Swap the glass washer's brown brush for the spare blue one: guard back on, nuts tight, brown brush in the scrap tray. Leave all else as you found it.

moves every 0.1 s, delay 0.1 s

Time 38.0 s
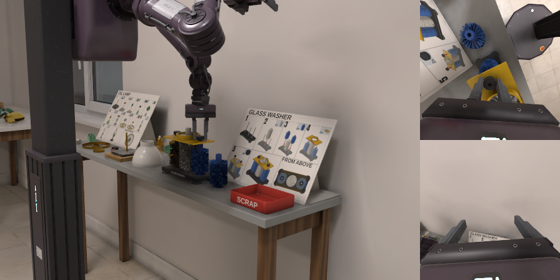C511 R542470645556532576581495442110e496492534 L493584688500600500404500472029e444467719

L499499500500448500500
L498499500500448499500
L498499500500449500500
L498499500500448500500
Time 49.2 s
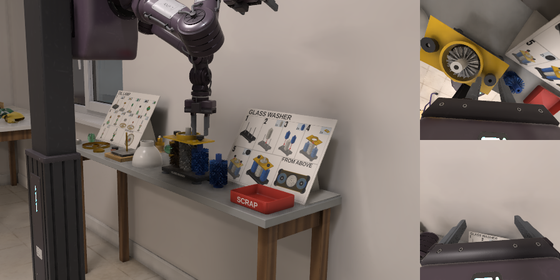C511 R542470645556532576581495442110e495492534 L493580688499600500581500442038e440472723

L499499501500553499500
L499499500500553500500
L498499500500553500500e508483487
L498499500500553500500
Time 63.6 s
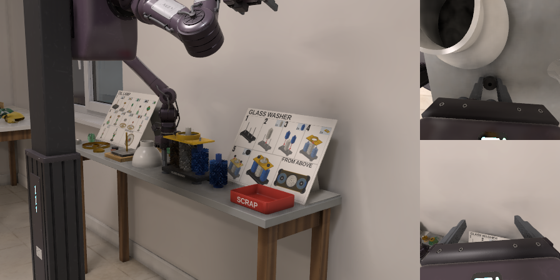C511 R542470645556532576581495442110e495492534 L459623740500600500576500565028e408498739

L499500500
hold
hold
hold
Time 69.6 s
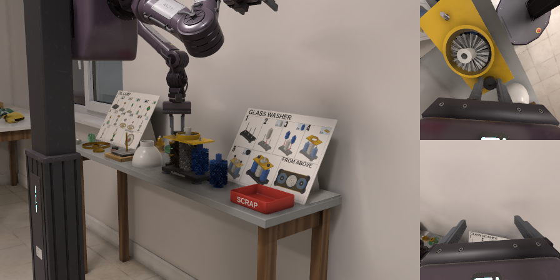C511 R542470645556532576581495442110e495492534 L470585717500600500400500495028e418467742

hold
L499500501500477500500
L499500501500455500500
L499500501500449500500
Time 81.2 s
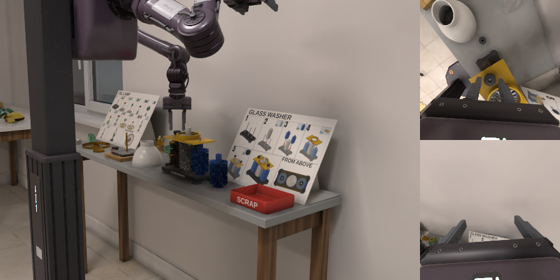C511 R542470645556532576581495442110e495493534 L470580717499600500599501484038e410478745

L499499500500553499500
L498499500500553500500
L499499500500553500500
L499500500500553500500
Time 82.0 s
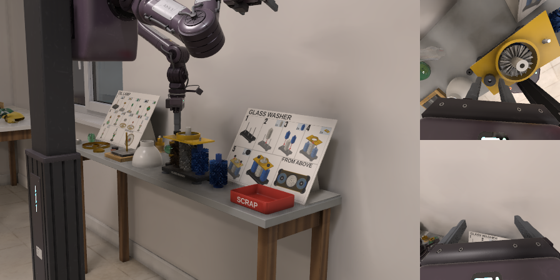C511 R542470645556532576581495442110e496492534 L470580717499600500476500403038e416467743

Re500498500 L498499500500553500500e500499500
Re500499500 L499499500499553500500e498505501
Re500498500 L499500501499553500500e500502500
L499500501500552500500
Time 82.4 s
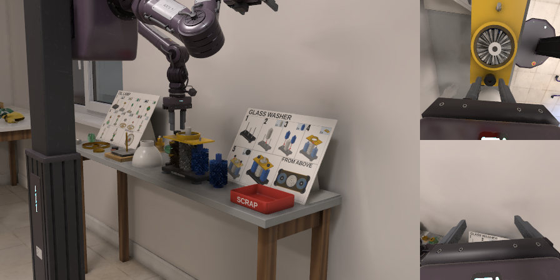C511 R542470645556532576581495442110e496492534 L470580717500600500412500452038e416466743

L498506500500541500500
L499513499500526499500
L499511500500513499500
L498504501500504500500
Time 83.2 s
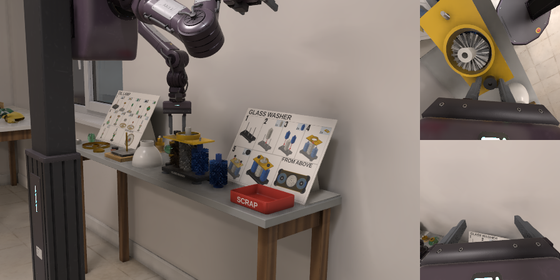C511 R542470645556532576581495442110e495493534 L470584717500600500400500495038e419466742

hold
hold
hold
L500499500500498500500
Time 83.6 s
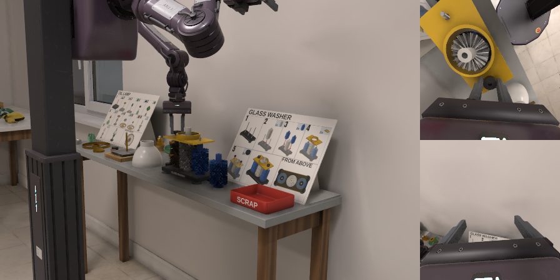C511 R542470645556532576581495442110e495493534 L470584717500600500400500495029e419466742

L500499500500482500500
L500499500500461499500
L499499500500450500500
L499499500500448500500
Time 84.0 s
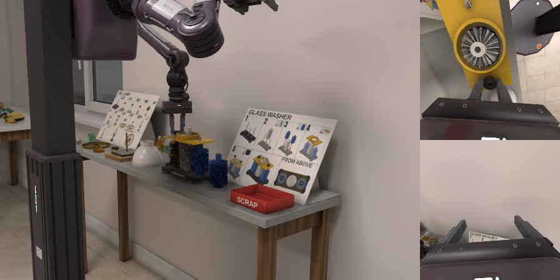C511 R542470645556532576581495442110e495493534 L470584717500600500415500448029e417470743

L499499500500448499500
L500499500500448500500
L500499500500449500500
L500499500500449499500
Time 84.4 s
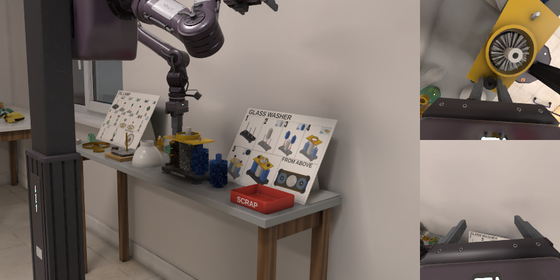C511 R542470645556532576581495442110e495493534 L470584717499600500478500402029e413476744

L500499500500448499500e496510500
L500499500500448500500
L500499500501448500500
L499499500501448500500
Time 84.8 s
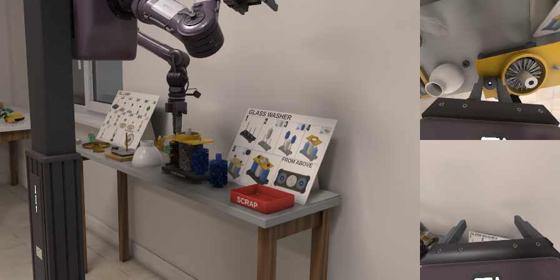C511 R542470645556532576581495442110e495493534 L470584717500600500555500416029e410481745

L499499500501449500500
L499499500501449500500
L499499500501448500500
L499499500500448500500
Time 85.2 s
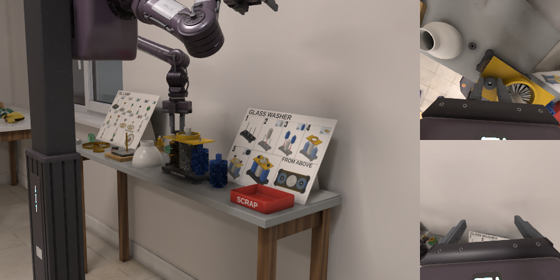C511 R542470645556532576581495442110e495493534 L470584717500600500598500481029e407487744

L499500500500449500500e499508498
L499499500500449500500
L499499500500448500500e500506498
L499499500500448500500e502500499
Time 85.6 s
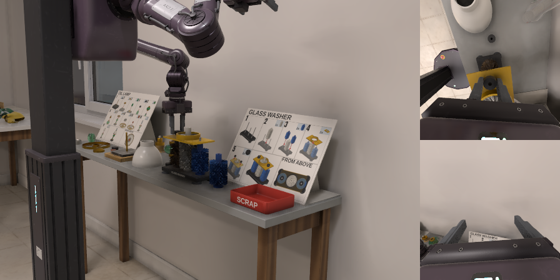C511 R542470645556532576581495442110e496492534 L470584717500600500582500557029e405490744

L499499500500449500500
L499499500500450500500e503499499
L498499500500466500500
L498500500500487500500
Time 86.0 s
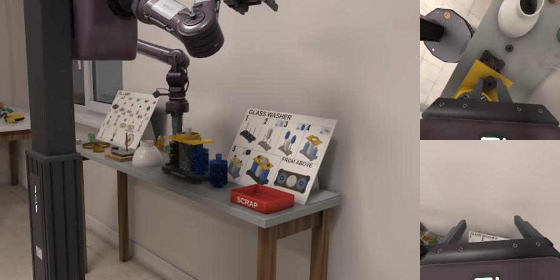C511 R542470645556532576581495442110e495493534 L470584717500600500528500596029e406490744

hold
hold
hold
hold
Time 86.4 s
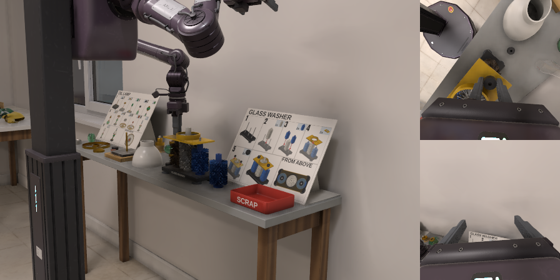C511 R542470645556532576581495442110e495493534 L470584717500600500526500597029e405490744

hold
hold
L498500500500500500510
L498500500500500500509
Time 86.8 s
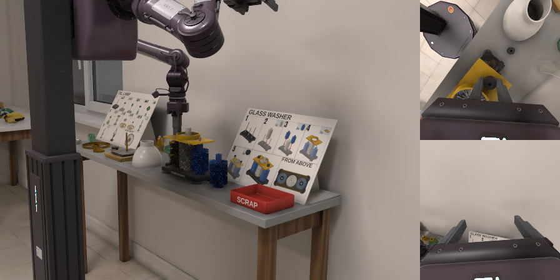C511 R542470645556532576581495442110e495493534 L470584717500600500526500597029e405490744

hold
hold
hold
hold
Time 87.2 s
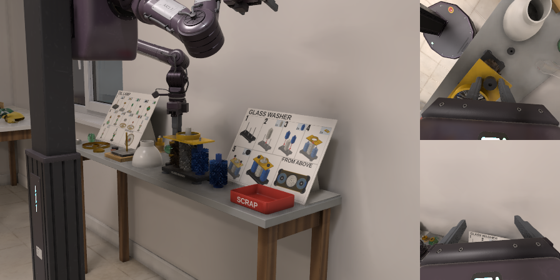C511 R542470645556532576581495442110e495493534 L470584717500600500526500597038e405490744

L499497501500503500500
L499490500500510500500e504490502
L499486500500522500500e507480504
L499491500500537500500e508480503
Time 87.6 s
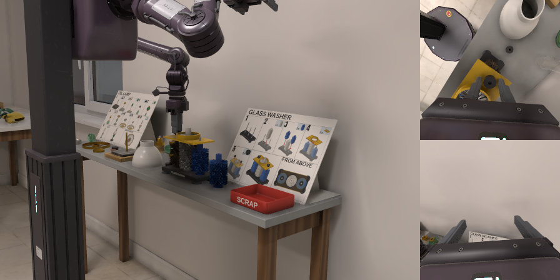C511 R542470645556532576581495442110e495493534 L470581717500600500542500591038e407486745

L499497500500549500500e507486501
L499500500500552500500
L499500500500553500500
L499499499500553500500
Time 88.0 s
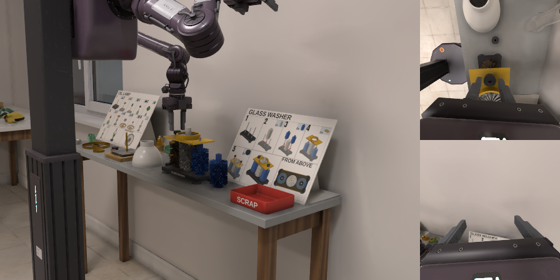C511 R542470645556532576581495442110e495493534 L470580717500600500594500534038e409481745

L498499500500553500500
L498499500500553500500
L499499500500553500500
L499499500500553500500
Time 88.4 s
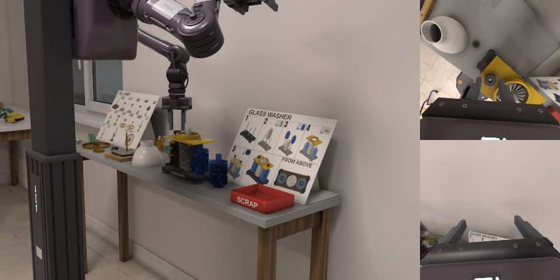C511 R542470645556532576581495442110e495493534 L470580717500600500589500455038e411476745

L498500500500553500500
L499500501499553500500e508486498
L499499501499553500500
L499499500500553499500
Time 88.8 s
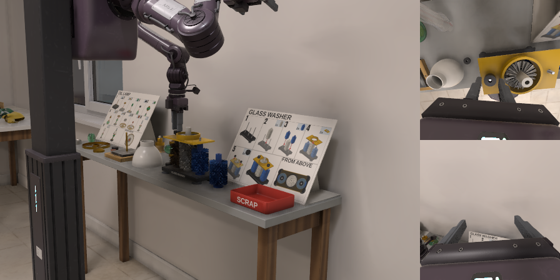C511 R542470645556532576581495442110e495493534 L470580717500600500527500404038e414470744

L498499500500553499500
L498499500500553500500
L499499500500553500500e506495497
Re502498501 L499500500500553500500e503499499
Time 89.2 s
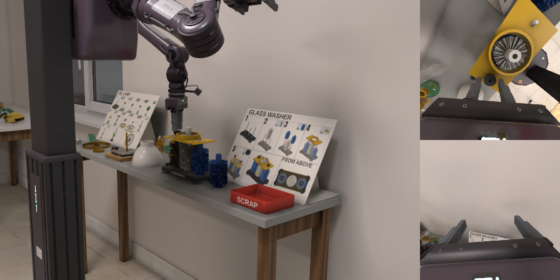C511 R542470645556532576581495442110e496493534 L470580717500600500447500415038e416466743

Re501499500 L499500500500553500500e500502500
L499499500500553500500
L498502501500548500500
L499509500500534500500
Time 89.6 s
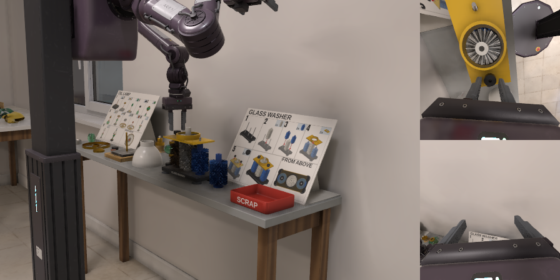C511 R542470645556532576581495442110e496493534 L470581717500600500403500477038e418464743

L499512500500519500500
L499507500500508500500
hold
hold
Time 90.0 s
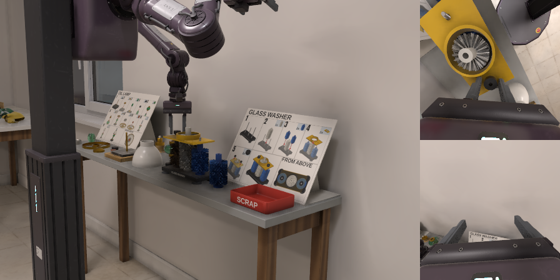C511 R542470645556532576581495442110e496493534 L470584717500600500400500495038e420465742

L498499500500500500480
hold
hold
hold
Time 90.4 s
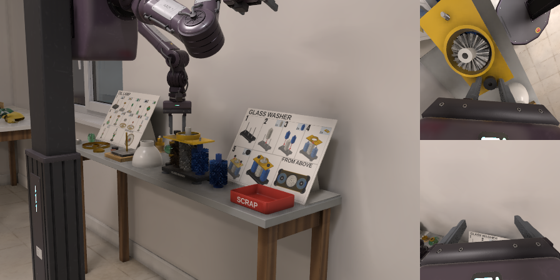C511 R542470645556532576581495442110e496493534 L470584717499600500400499495029e420465742

L499500501
hold
L499500501500491499500
L499500500500471499500
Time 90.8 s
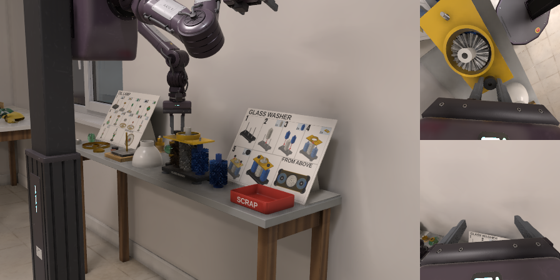C511 R542470645556532576581495442110e496493534 L470584717500600500401500490028e419466742

L499500500500455499500
L499500500500449499500
L499500500500448499500
L499500500500448499500
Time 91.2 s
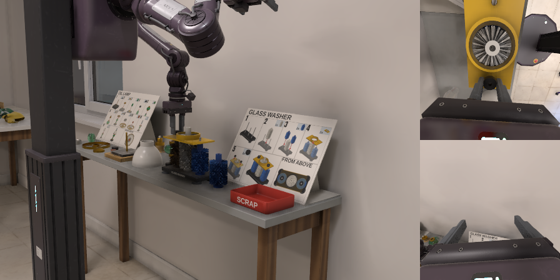C511 R542470645556532576581495442110e496493534 L470584717500600500434500425028e415472744

L499500500500448499500
L499500500500449499500
L499500500500449500500
L499500500500448500500
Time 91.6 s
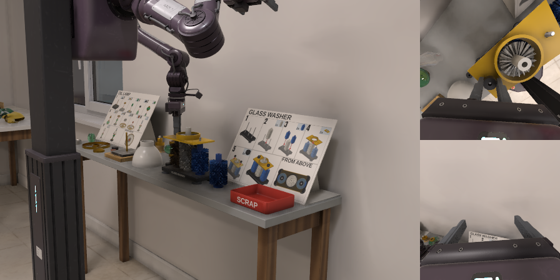C511 R542470645556532576581495442110e496493534 L470584717500600500508500400028e412478745

L499500500500448500500
L499500500500449500500e497509499
L499500500501449500500
L499500500501448500500
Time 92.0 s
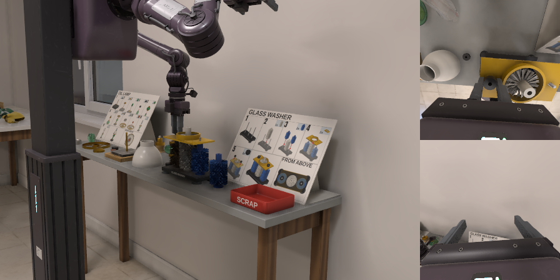C511 R542470645556532576581495442110e495493534 L470584717500600500577500436028e409483744

L499500500500448500500
L499500500500449500500
L499500500500449500500
L499500500500448500500
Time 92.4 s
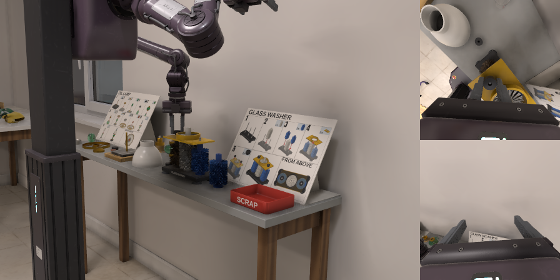C511 R542470645556532576581495442110e495493534 L470584717500600500599500511027e406489744

L499500500500448500500e497507499
L499500500500449500500e502499500
L499500500500449500500
L499500500500448500500e500500500
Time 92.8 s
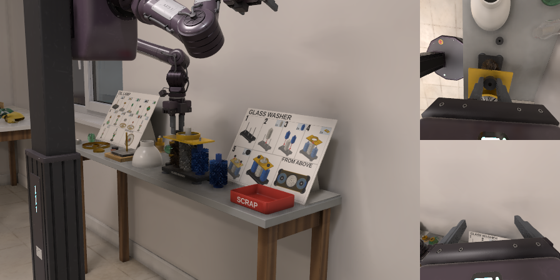C511 R542470645556532576581495442110e496493534 L470584717500600500562500579027e405491743

L499500500500456500500e503497500
L499500500500477500500
hold
hold
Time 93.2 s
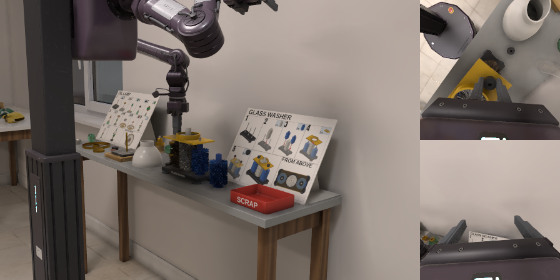C511 R542470645556532576581495442110e496493534 L470584717500600500526500597027e406490744

L499500500500500500511
hold
hold
hold
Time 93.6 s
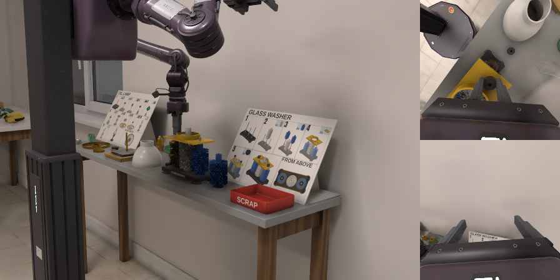C511 R542470645556532576581495442110e496493534 L470584717500600500525500597027e406490744

hold
hold
L498499500500501500500
L498493500500507500500
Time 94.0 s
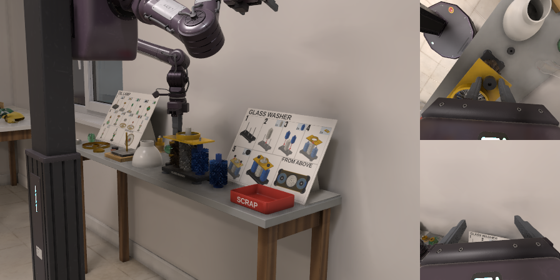C511 R542470645556532576581495442110e496493534 L470584717500600500526500597038e406490744

L498487500500515500500e504486503
L499489500500529500500e507479504
L499496500500544500500e507481503
L498499500500551500500
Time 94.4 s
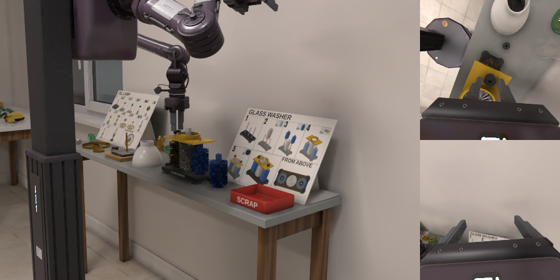C511 R542470645556532576581495442110e496493534 L470580717500600500565500576038e408483745

L499499500500553500500
L499499500500553500500
L498500501500553500500
L498500500500553500500
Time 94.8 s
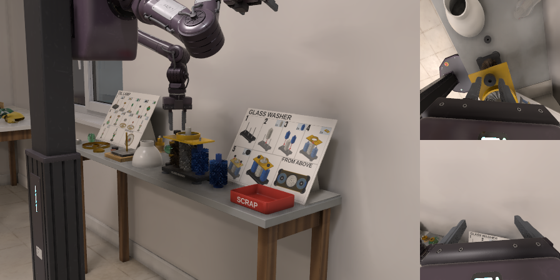C511 R542470645556532576581495442110e496493534 L470580717500600500600500504038e410478745

L499499500500553500500
L500499500500553499500
L499499500499553500500
L498499500500553500500
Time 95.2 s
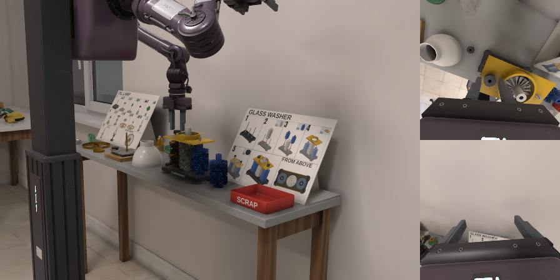C511 R542470645556532576581495442110e496493534 L470580717500600500571500429038e412474745

L498499501500553500500e507487498
L499500500500553500500
L499500500500553500500
L498499500500553500500
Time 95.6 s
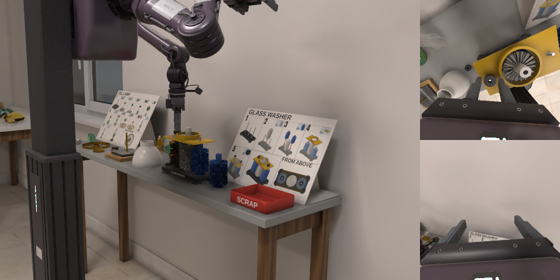C511 R542470645556532576581495442110e495493534 L470580717500600501496501400038e415468744

Re501497500 L499499500499553500500e505492498
Re501496500 L499499500499553500500e502498499
Re501497500 L498500501500553500500e501499499
L498500500500553499500e502498499
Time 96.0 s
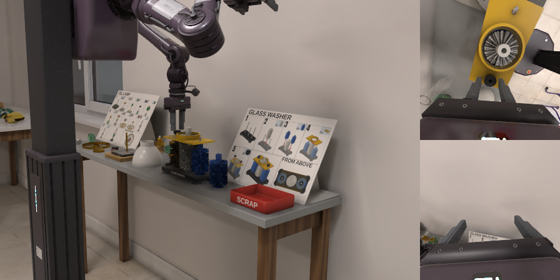C511 R542470645556533576581495442110e496492534 L470580717500600500424500435038e417466743

L499500500500552500500
L499505500500541500500
L499511500500527500500
L498509500500513500500
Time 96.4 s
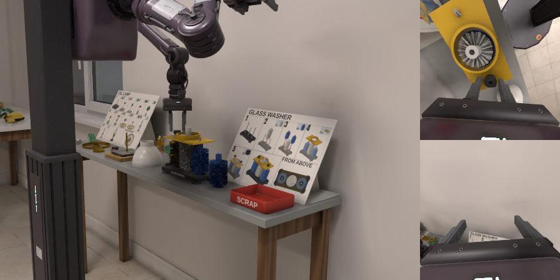C511 R542470645556532576581495442110e496493534 L470583717500600500400500492038e419464742

L499503500
hold
L498500500500500500480
hold
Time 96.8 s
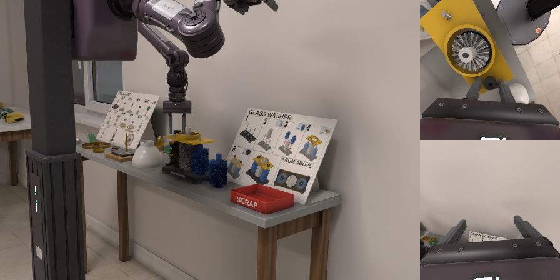C511 R542470645556532576581495442110e496493534 L470584717500600500400500495038e420465742

hold
hold
hold
hold
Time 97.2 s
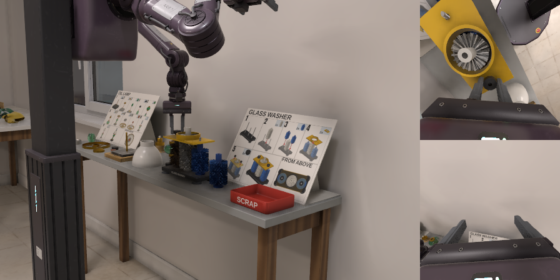C511 R542470645556532576581495442110e496493534 L470584717500600500400500495029e420465742

L499499500500498500500
L499499500500482500500e494510503
L499499500500461499500e486522507
L499499500500451499500
